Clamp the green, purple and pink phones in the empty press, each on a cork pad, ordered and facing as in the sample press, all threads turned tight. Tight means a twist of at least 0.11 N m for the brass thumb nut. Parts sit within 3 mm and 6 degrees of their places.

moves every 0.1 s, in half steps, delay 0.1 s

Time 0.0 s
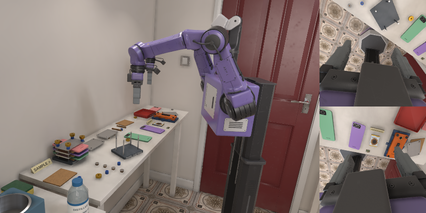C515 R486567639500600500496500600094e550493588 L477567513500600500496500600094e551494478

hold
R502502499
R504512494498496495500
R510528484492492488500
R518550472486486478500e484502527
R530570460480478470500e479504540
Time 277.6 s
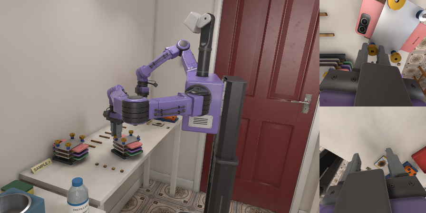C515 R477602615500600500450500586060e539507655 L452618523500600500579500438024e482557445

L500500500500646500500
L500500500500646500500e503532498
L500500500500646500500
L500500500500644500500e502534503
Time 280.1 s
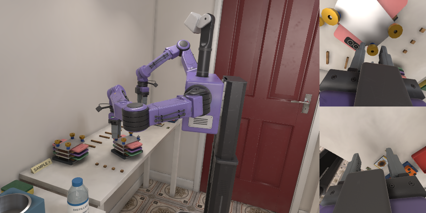C515 R477602615500600500450500586060e539507655 L452618523500600500493500400034e483563445

L500500500500356500500
L500500500500356500500e498476501
L502500499500354500500
L502500499500354500500e500474500
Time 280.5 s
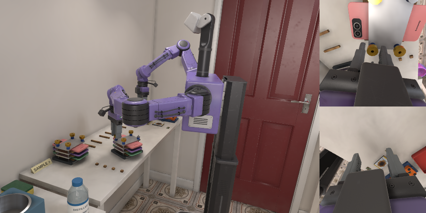C515 R477602615500600500450500586060e539507655 L452618523500600500570500428034e482559444

L500498500500354500500
L500498500500356500500e499470503
L500498500500356500500
L500500500500356500500e499474506
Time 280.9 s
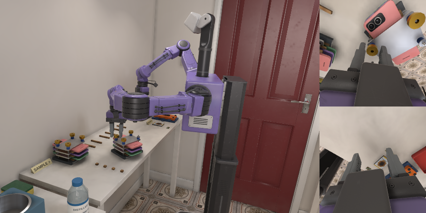C515 R477602615500600500450500586060e539507655 L452618523500600500600500505034e482554445

L500500500500354500500
L500500500502354499500e501474504
L500500500502354499500
L500500500502356499500e502468506
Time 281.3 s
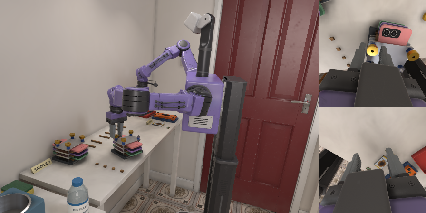C515 R477602615500600500450500586060e539507655 L452618523500600500570500571034e482548446

L500500500500356500500
L500498500500356500500e503466508
L500498500500356500500
L500500500500362500500e502470511
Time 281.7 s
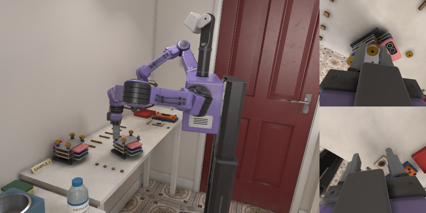C515 R477602615500600500450500586060e539507655 L452618523500600500483500599034e482542447

L500500500500402500500
L500500500500446500500
hold
hold
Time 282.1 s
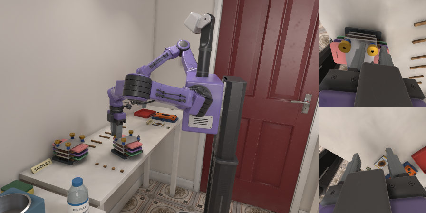C515 R477602615500600500450500586060e539507655 L452618523500600500428500570034e483538448

hold
hold
L500500500500550500481e498516494
L500500500500600500500
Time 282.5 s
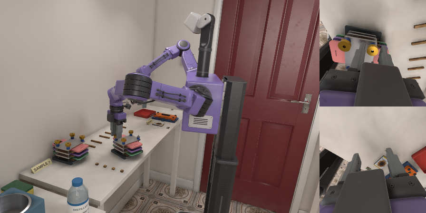C515 R477602615500600500450500586060e539507655 L452618523500600500428500569034e483538449

L500500500500636500500e498534487
L500500500500648500500e498538489
L500500500500650500500
L500500500500652500500e499538488
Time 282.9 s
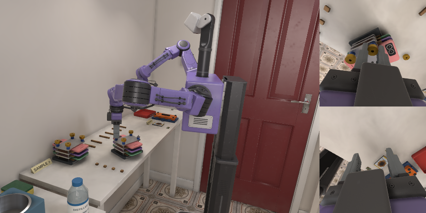C515 R477602615500600500450500586060e539507655 L452618523500600500494500600023e482543447

L500500500500652500500
L500500500500652500500e498538494
L500500500500652500500
L500500500500654500500e499536496
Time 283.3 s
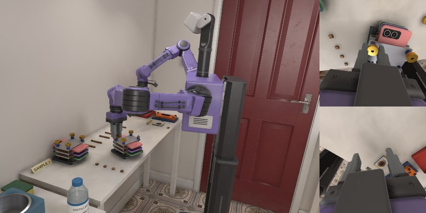C515 R477602615500600500450500586060e539507655 L452618523500600500566500575023e482549446

L500500500500654500500
L500500500500654500500e501534494
L501500502500652500500
Re498502501 L501500502500652500500e501534497
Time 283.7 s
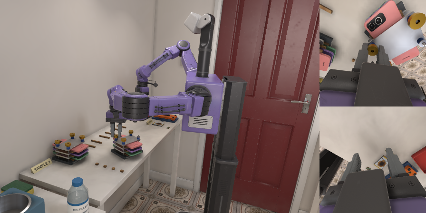C515 R477602615500600500450500586060e539507655 L452618523500600500599500485023e482554445

L501500502500652500500
L501500502500654500500e502536499
L501500502500654500500
L501500502500648500500e503534498
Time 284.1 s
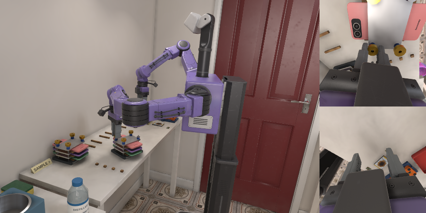C515 R477602615500600500450500586060e539507655 L452618523500600500551500414023e482559445

L503500501500620500500
L502500499500588500500
L502500499500564500500
L502500499500554500500
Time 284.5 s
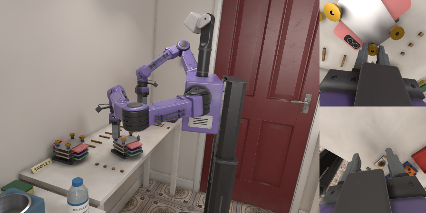C515 R477602615500600500450500586060e539507655 L452618523500600500491500400023e483564445

L502500499500552500500e501516502
L502500499500552500500
L502500499500552500500
L502500499500552500500
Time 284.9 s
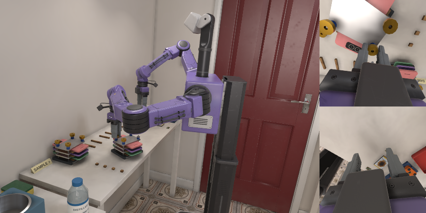C515 R477602615500600500450500586060e539507655 L452618523500600500461500408023e483566445

L502500499500550500500
L502500499500550500500
L502500499500550500500e503518501
L502500499500552500500
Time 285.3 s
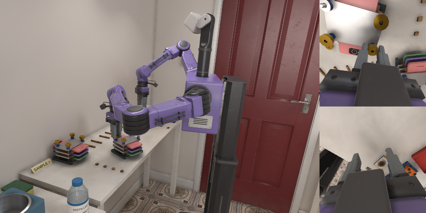C515 R477602615500600500450500586060e539507655 L452618523500600500436500423023e483567445

L502500499500552500500
L502500499500552500500
L502500499500550500500
L502500499500550500500
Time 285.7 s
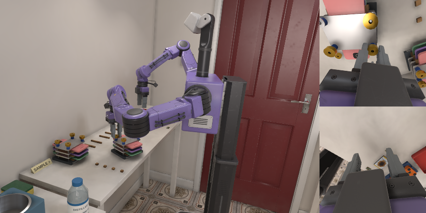C515 R477602615500600500450500586060e539507655 L452618523500600500414500449023e483570445

L502500499500550500500
L502500499500548500500e503514501
L502500499500536500500
L500500500500492500500
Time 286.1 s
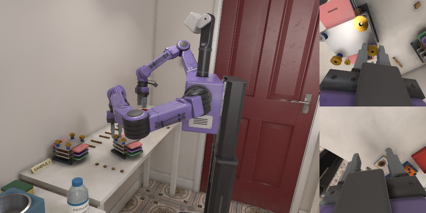C515 R477602615500600500450500586060e539507655 L452618523500600500403500474024e483571445

hold
hold
hold
hold
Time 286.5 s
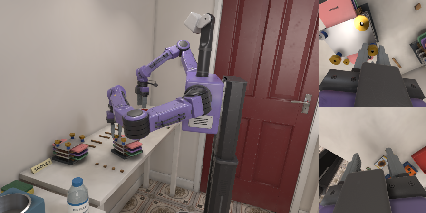C515 R477602615500600500450500586060e539507655 L452618523500600500405500468024e483571445

L500500500500522500500
L500500500500540500500
L500500500500540500500
hold
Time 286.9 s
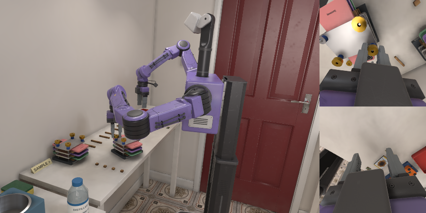C515 R477602615500600500450500586060e539507655 L452618523500600500403500476024e483571445

hold
hold
hold
L500500500500502500511
hold
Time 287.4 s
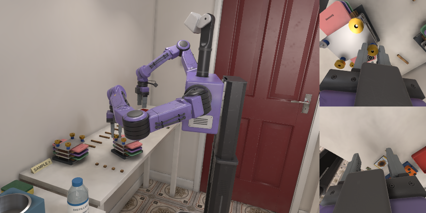C515 R477602615500600500450500586060e539507655 L452618523500600500401500486025e483571445

hold
hold
L500496500
L501478502
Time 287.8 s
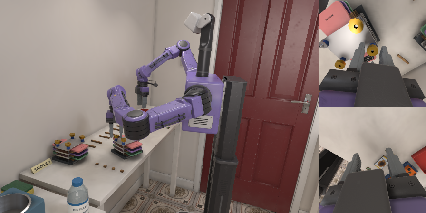C515 R477602615500600500450500586060e539507655 L452618523500600500401500486036e483571445

L501458502500498500504
L503452508500488500500
L503462512500478500500
L504476517500466500500e489484515
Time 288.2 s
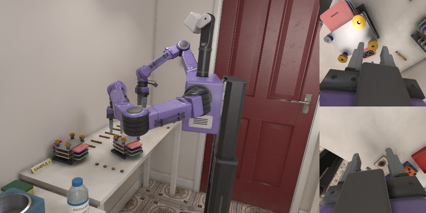C515 R477602615500600500450500586060e539507655 L452612523500600500401500483040e483568446

L505488518500458500500
L505496521500448500500
L506502523500436500500
L506504527500424500500
